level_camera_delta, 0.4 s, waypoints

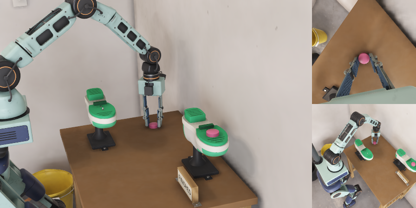R -51 851 1941, 0 100 -1, 96 0 -28, 38. Camera 876, -2 37 93, 100 5 0

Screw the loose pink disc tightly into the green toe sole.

R466398452501445501490
